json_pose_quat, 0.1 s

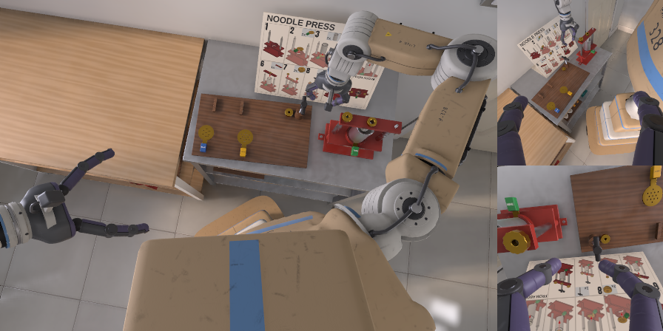R 333 -438 1031, 0 0 -100, 74 67 0, 46, tips 0 -32 146, 0 31 147. L 290 97 1364, -3 -77 -64, -100 5 -1, 126, tips 0 75 146, 0 -74 147. Base. Camera 122 -62 1921, 17 -9 -98, -51 -86 0
{"right": {"position": [0.333, -0.438, 1.031], "rotation": [0.002, -0.405, -0.914, 0.000], "gripper": 0.046, "thumb": [0.000, -0.032, 0.146], "index": [0.000, 0.031, 0.147]}, "left": {"position": [0.290, 0.097, 1.364], "rotation": [0.302, 0.624, -0.657, 0.296], "gripper": 0.126, "thumb": [0.000, 0.075, 0.146], "index": [0.000, -0.074, 0.147]}, "base": [0.000, 0.000, 0.000]}

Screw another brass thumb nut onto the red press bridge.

{"right": {"position": [0.365, -0.421, 1.012], "rotation": [-0.002, -0.172, -0.985, 0.000]}, "left": {"position": [0.289, 0.097, 1.364], "rotation": [0.303, 0.623, -0.657, 0.297]}, "base": [0.000, 0.000, 0.001]}
